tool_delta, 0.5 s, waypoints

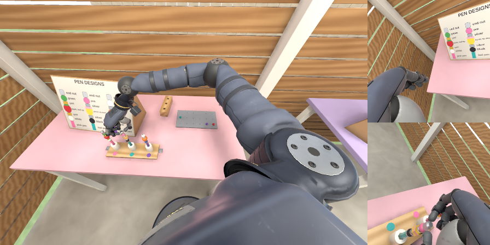R -275 461 304, 1 100 0, -84 1 -54, 8, tips 17 31 106, 18 64 108, 6 44 74, -10 41 65, -21 39 59. L -514 180 53, 0 100 0, 56 0 -83, 96, tips 15 12 123, 21 -106 124, 4 -106 125, -13 -107 122, -28 -104 102. Base. Head -34 52. Camera 622, 0 79 62, 100 0 0

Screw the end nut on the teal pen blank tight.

R502504501499500385501t500500499i500500500m500500500r500500500l500500501 L499500500 B500500500
